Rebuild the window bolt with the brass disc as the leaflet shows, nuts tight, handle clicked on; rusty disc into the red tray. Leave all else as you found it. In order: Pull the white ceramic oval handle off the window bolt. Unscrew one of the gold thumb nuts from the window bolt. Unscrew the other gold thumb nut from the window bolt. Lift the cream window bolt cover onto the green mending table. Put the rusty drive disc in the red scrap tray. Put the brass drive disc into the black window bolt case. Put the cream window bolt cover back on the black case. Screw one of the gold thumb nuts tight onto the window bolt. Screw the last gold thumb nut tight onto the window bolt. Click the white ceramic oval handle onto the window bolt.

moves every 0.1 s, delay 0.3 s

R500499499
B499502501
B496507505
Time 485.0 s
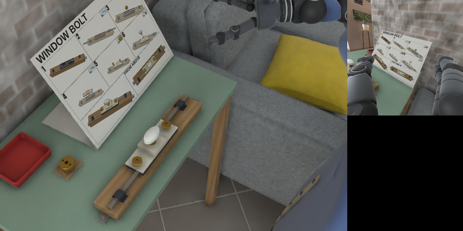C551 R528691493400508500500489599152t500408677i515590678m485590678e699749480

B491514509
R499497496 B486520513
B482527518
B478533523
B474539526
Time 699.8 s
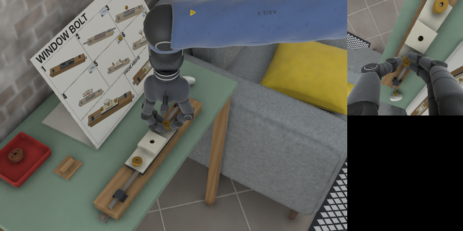C551 R498732434501600500401501515013t500482676i515514677m485521678e598615400

R500499501500525500500i500488495
R500499501500525500500
R501499501500525500500e498505502
R501499501500525500500e495496498
R501500501501525500500
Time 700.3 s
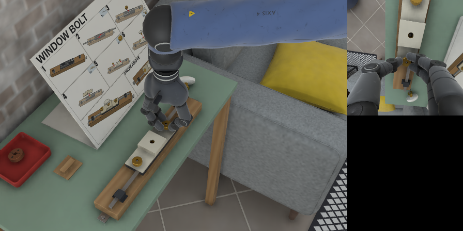C551 R498732433500600500416500555010t500483675i515512676m485520678e598615400

R501500501501524500500
R501500501500519500500
R502501502500513500500i500492497m500479492
R503502501501510500500t500519491i500497499
R503504501501509500500t500512495i500495498m500484494
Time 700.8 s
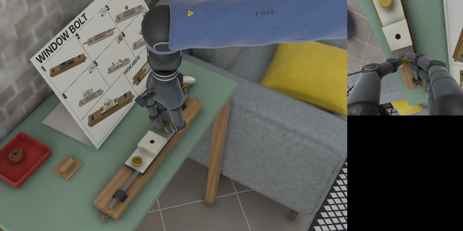C551 R497731433500600500446500584008t500484675i515509675m485521678e598615400

R503504501500509500500t500513494m500484494
R503504501500509500500i500495497
Rt500514493i500494497m500483494
hold
hold
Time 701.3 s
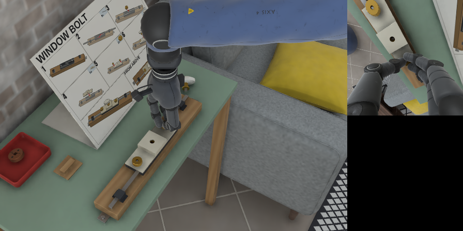C551 R497731434500600500461501592000t500491672i515504674m485518677e598616401

R501498499500500500500
hold
hold
hold
R501497498500500500500
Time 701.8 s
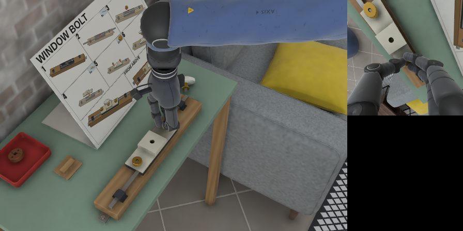C551 R497731434500600499463501593000t500491673i515504674m485518677e598616401

hold
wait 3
R501498499500500500500
hold
hold
Rt500515492m500482493
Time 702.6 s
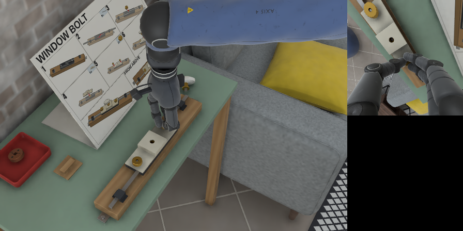C551 R497731434501600499463501593000t500491673i515504674m485518677e598616400

Rt500509495i500499498m500487495
Rt500495501i500510502m500497499
Rt500484504i500519504m500505501
Rt500482504i500520505m500507501
Rt500484503m500508501
Rt500494501i500505501
Rt500499500i500501500m500501500
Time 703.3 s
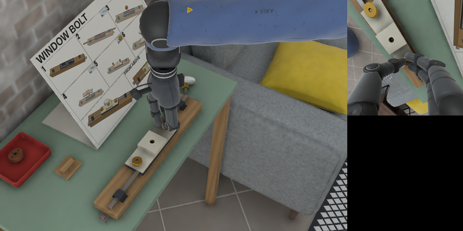C551 R497730434501600499463501593013t500482675i515517677m485520678e598616400

Rt500502500
hold
Rt500501500
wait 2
R503487502501495500500t500493500i500507500m500507500e497491496
R505477507502486500500t500484500i500516500m500515500e494474488
R505478512502471499500t500484500i500517500m500516500e489470485
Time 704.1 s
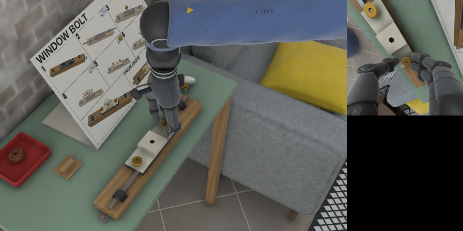C551 R497731433501600499463501593028t500474677i515524678m485525678e598616400

R506489516502459498500t500489500e484477487
R506497519502452498500
R506498519503451499500
R506498519504450499500
R506497518504449500500e495486491
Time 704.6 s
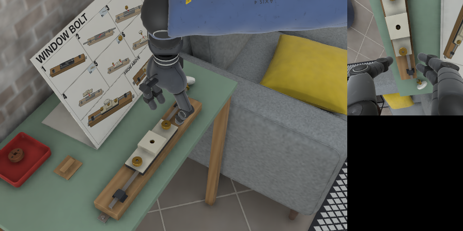C551 R499724441502600503418500558063t500457677i515542678m485542678e594603394

R506497518504449500500
R507497519504450501500
R507499519504450502500
R507499520504449502500
R507498520503449503500e501495497
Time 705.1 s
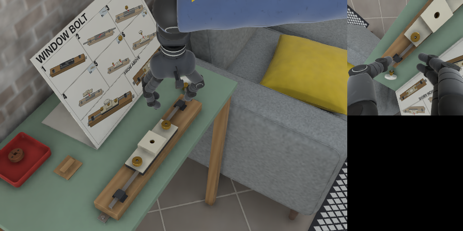C551 R502724452497600508405500469064t500456677i515543678m485542678e594594389

R507498519502450503500
R507497520502450503500
R507498521502449504500
R506498521501448505500
R507499522500447504500
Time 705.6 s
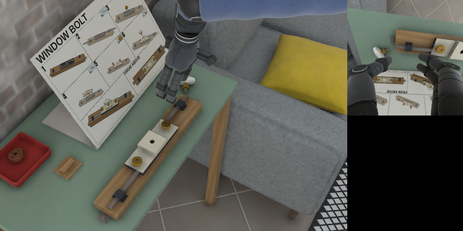C551 R505724463486599504469499405064t500456677i515543678m485542678e594590386

R506498523500445504500
R506499523499445504500
R506498522498447504500
R506500521498449503500
R506504519498452502500
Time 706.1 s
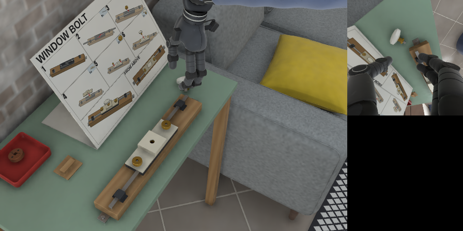C551 R508724475484598486563499422064t500456677i515543678m485542678e581595387

R505510516498458502500
R503520510499473501500
R502524504499487501500
R501515500500496501500
hold
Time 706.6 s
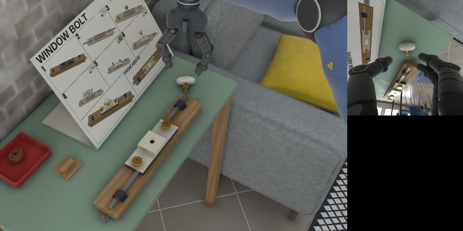C551 R511729484498597474599499490064t500456677i515543678m485542678e564611391

hold
hold
R501509499500499500500
R501519499500498500500
R501522499
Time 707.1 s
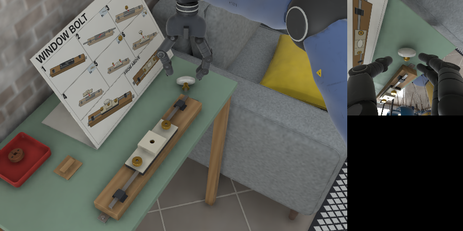C551 R511733484498596474600500493064t500456677i515543678m485542678e563614392

R501516499
R501507498
hold
Rt500509500i500491500m500491500
Rt500512500i500488500m500488500
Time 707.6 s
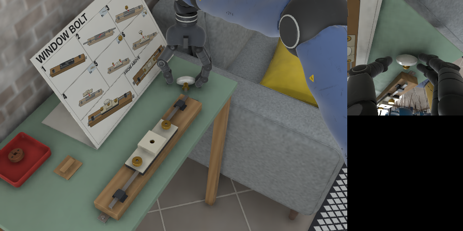C551 R511742484499596474600500495064t500456677i515543678m485542678e561619394

Rt500512500i500488500m500488500
Rt500506500i500500499m500494500
Rt500503499i500497499m500499499
Rt500507497i500493498m500497498
R501499499t500511496i500488498m500494498
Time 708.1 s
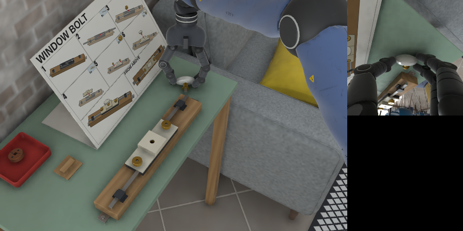C551 R511742484499597474600499495044t500466677i515537678m485530678e561619394

Rt500511497i500487498m500494499
Rt500511497i500486498m500495499
Rt500511497i500485498
Rt500512497
hold
Ri500487497
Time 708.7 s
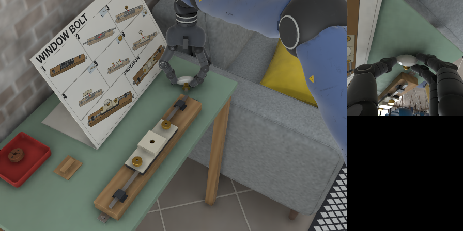C551 R511742484499596474600500495040t500469676i515537678m485526677e561619394

R501494498
R501486498
R500473498t500511497i500485497m500496499
R500462498
R497457491504497500500
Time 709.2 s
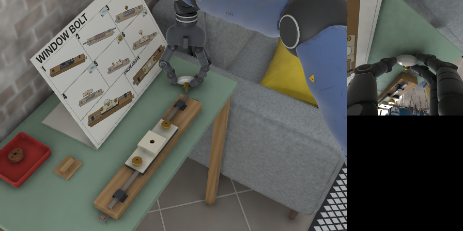C551 R511740485499596474600500495040t500469676i515537678m485526677e562618394

R493458480510492500500e491454472
R489462469516487500500e489440460
R489475461521484501500e491439454
R490488458523483502500e497445455
R489494456524482504500e512453463
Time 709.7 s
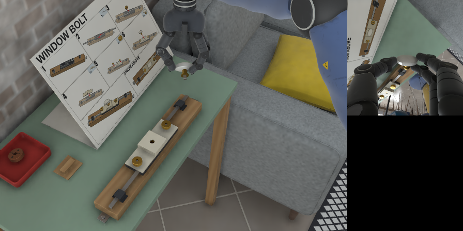C551 R508721478500599486600501505040t500469676i515537678m485525677e561595381

R489495456524481506500e529461475
R490496455524481508500e544472488
R490496456523482509500e555484501
R490496457521482510500e563498514
R489496458520482512500e569511525
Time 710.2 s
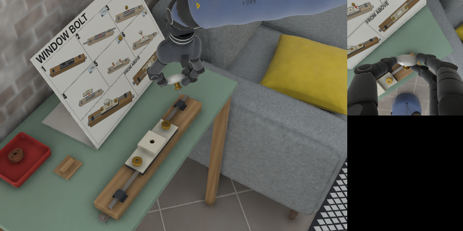C551 R502718457488595528592501538039t500469676i515537678m485525677e574568363

R490497461518483513500e562518526
R491498463517484514500e547518521
R490498462516484515500
R490497460516483517500
R492498464514483517500
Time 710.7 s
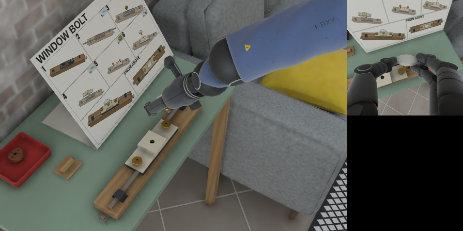C551 R496716437457575550575500566039t500469676i515537678m485525677e605571370

R494500470511485516500
R495504478508489512500e529542529
R496509486505494508500e508531522
R497508493502497505500e497518513
Re498510507
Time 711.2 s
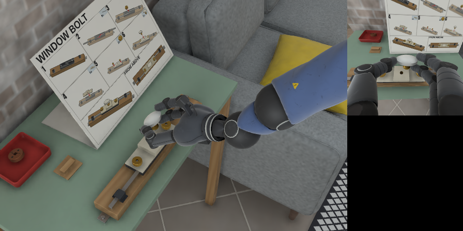C551 R490716419427548549555499583039t500469676i515537678m485525677e625587383

hold
hold
hold
hold
hold
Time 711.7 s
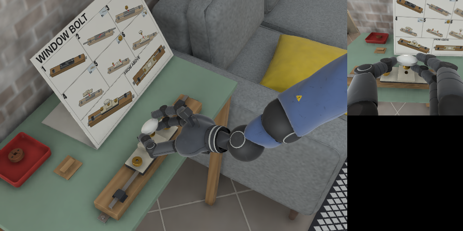C551 R490719418424544548553500585039t500469676i515537678m485525677e624590385

R501499500
hold
hold
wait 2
R501500499501499501500
R502502499501498501500
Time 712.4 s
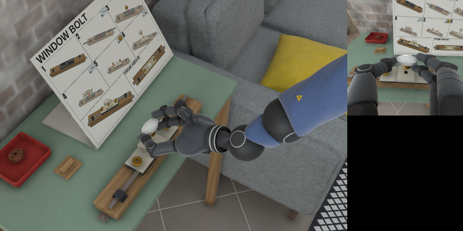C551 R490719418424544548553500585039t500469676i515537678m485525677e624590385

R502503499
R501503499500499501500
R501503498500498501500
R502503499500498501500
R502502499501499501500
R502502499501499502500
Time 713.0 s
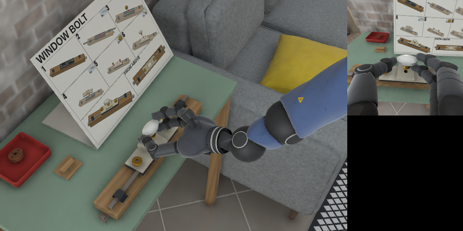C551 R490721418422543546551500586039t500469676i515537678m485525677e626594388

R501502498
R501502499
R501502499500500500500
R501502499
R500501498
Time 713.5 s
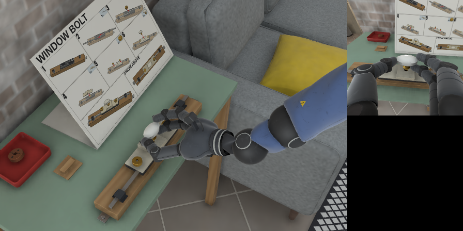C551 R490723418421541545549501587039t500469676i515537678m485525677e627598390

R500501499
hold
R501500499
R501501499
R501502499
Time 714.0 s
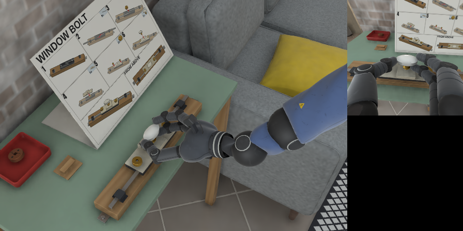C551 R490725418421541545549501587039t500469676i515537678m485525677e627599391

hold
hold
hold
R500499498
R500498498
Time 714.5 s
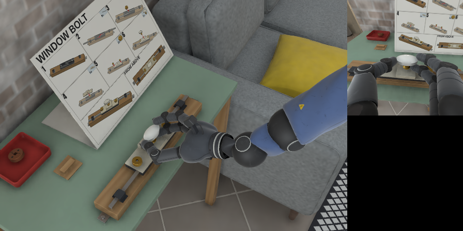C551 R490726418421541545549501587039t500469676i515537678m485525676e627600391

R500496498
R500495497
R501495498
hold
R501498499
R500499499
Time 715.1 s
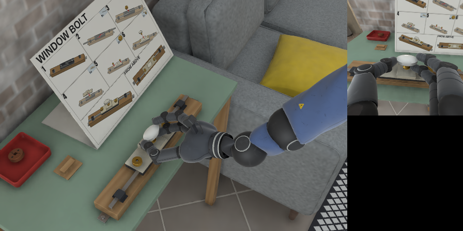C551 R490725418421541545549501587039t500469676i515537678m485525676e627599391

R500500499
R500501499
R501502499
R501502499
hold
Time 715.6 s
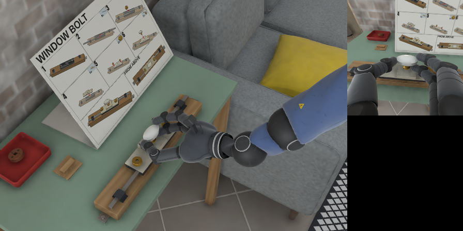C551 R490725418421541545549501587039t500469676i515537678m485525676e627600391

hold
hold
hold
Rt500510498i500484497
R500499498
R500501498
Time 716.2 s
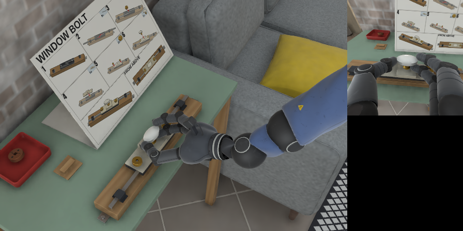C551 R490727418421541545549501587039t500469676i515537678m485525676e627601392

R501503499
R501504499i500483496m500496499
R500505499e496507504
R500507499i500484497
R501507499
Rt500512496i500485497
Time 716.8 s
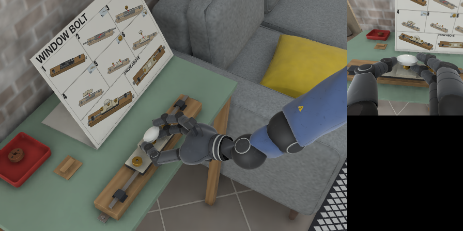C551 R490727418420541545549501587039t500469676i515537678m485525676e627602392

hold
R500505498
hold
R501503499
R501501499
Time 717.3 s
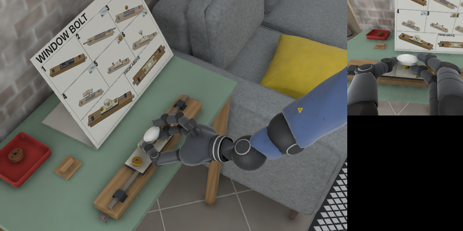C551 R490728418420540545549500587038t500470676i515539678m485524676e626603393

R501499499
R501496499
hold
R500496498
hold
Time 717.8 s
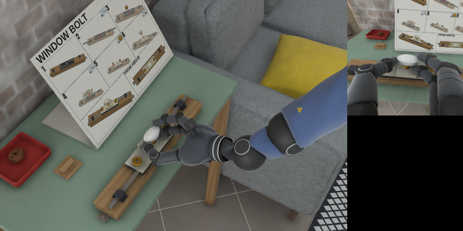C551 R490728418421541545549501587038t500471676i515539678m485524676e626602392

hold
R501498499
hold
hold
hold
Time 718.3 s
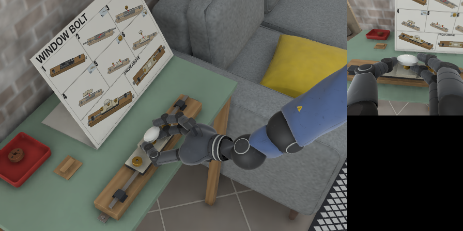C551 R490727418421541545550501587038t500471676i515539678m485524676e626601392

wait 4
Rt500509497i500487498
Rt500504499i500495499m500499500
Rt500499500i500501500m500501500
Rt500498500i500502500m500502500
Rt500497500i500503500m500504500
Rt500496500i500504500m500505500
Rt500489500i500509500m500517501
Ri500507500m500519501
Ri500502500m500515501
Rt500497501i500497500m500505501
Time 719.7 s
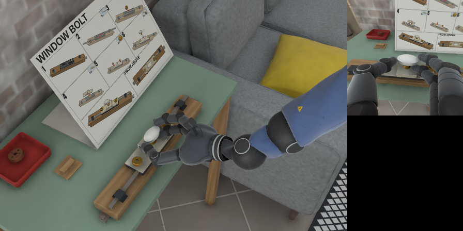C551 R490727418421541545549501587047t500465676i515543678m485528676e626601392

R501498499t500495501i500498500m500503501
R508491495500500499500t500491500i500503500m500506500
R516480490499500498500
R513468490497500494500t500495500e513462473
R507461494494500489500e520461468
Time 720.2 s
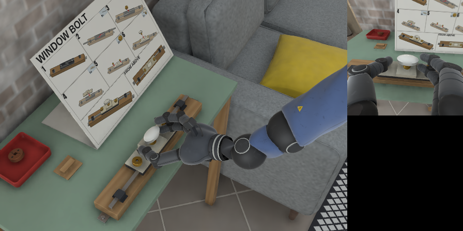C551 R491727418421542545549501587069t500455677i515546678m485545678e627599391

R503456498492501486500e523466468
R502452500491502484500e518467468
R501451500491501483500e511474474
R500456500492501484500e509487486
R500466500494501487500e507500498
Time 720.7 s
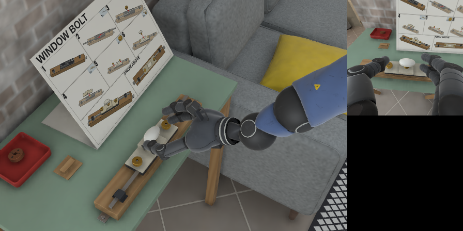C551 R495710414429557541550501587079t500448677i515550678m485550678e637580374

R500481500496501493500e503504502
Re499503503
R500497499500500499500
hold
R500498498
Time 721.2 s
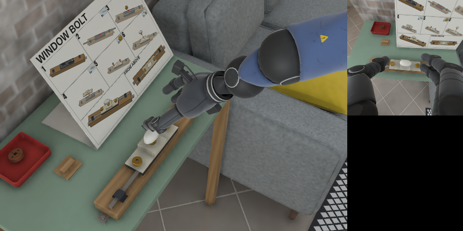C551 R496694415442574534551500586079t500448677i515550678m485550678e641577370

hold
hold
hold
hold
hold
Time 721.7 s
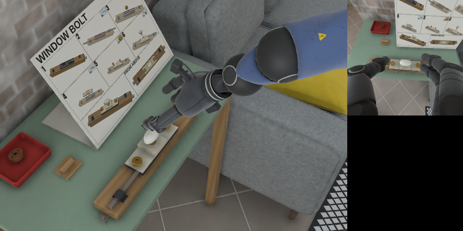C551 R496694415443575534551500586079t500448677i515550678m485550678e640576370

hold
hold
hold
hold
hold
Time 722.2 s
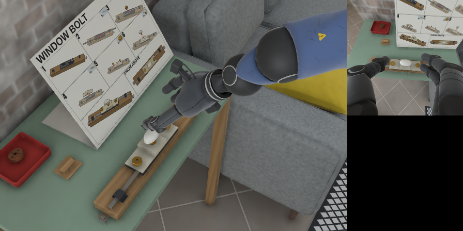C551 R496694415443574534551500586079t500448677i515550678m485550678e640576370

hold
hold
hold
hold
hold
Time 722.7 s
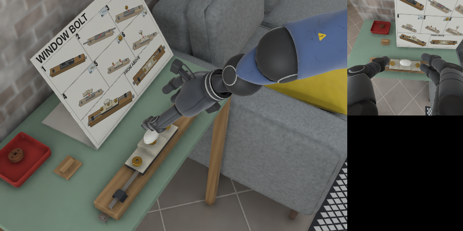C551 R496694415443574534551500586079t500448677i515550678m485550678e640576370

done
